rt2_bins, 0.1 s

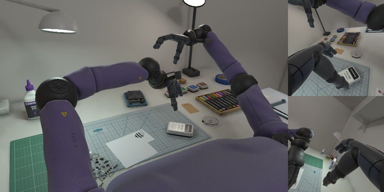R 694 -200 276, -14 67 -72, 23 73 64, 83, tips 16 -11 104, 26 92 107, 7 92 107. L 555 -167 142, -25 -34 -91, -76 65 -3, 83, tips 17 11 104, 26 -92 107, 7 -92 107. Camera -45 285 535, 79 -41 -45, -46 -89 2

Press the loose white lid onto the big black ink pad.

1 128 128 128 128 128 128 0 128 128 128 128 128 128 128 128 128 128 128 128 128 128 128 0 128 128 128 128 128 128 128 128 128
